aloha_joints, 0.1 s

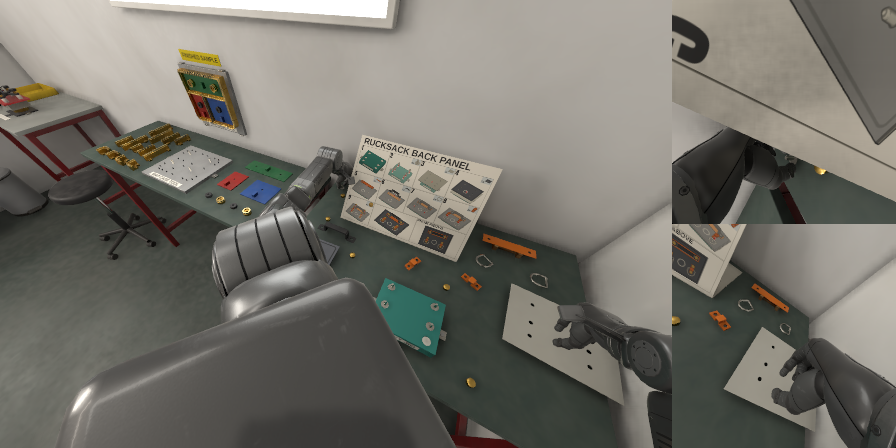R joints 46 10 -48 90 28 -79 21, 520 22 958, 0 0 -100, 87 50 0, 10, tips 15 29 124, 15 65 125, 7 44 75, -10 40 66, -22 40 59. L joints 5 51 29 57 40 -52 -29, 345 773 869, -10 27 -96, -94 -34 1, 7, tips 15 -31 124, 15 -63 125, 6 -44 74, -10 -41 66, -22 -39 60. Torso joints 383. Base. Head 67 48. Camera 22 76 1473, 26 61 -74, 92 -39 0
[0.095, 0.883, 0.502, 0.999, 0.702, -0.913, -0.501, 0.08, 0.015, -0.031, 0.124, 0.015, -0.063, 0.125, 0.006, -0.044, 0.074, -0.010, -0.041, 0.066, -0.022, -0.039, 0.060, 0.808, 0.171, -0.843, 1.567, 0.492, -1.370, 0.374, 0.11, 0.015, 0.029, 0.124, 0.015, 0.065, 0.125, 0.007, 0.044, 0.075, -0.010, 0.040, 0.066, -0.022, 0.040, 0.059, 0.383, 0.000, 0.000, 0.000, 1.171, 0.837]

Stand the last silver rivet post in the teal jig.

[0.095, 0.883, 0.502, 0.999, 0.702, -0.913, -0.501, 0.02, 0.015, -0.036, 0.124, 0.016, -0.058, 0.125, 0.006, -0.044, 0.074, -0.010, -0.041, 0.065, -0.022, -0.039, 0.060, 0.808, 0.171, -0.843, 1.567, 0.491, -1.370, 0.374, 0.11, 0.015, 0.029, 0.124, 0.015, 0.065, 0.126, 0.007, 0.044, 0.075, -0.010, 0.040, 0.066, -0.021, 0.040, 0.058, 0.383, 0.000, 0.000, 0.000, 1.170, 0.837]
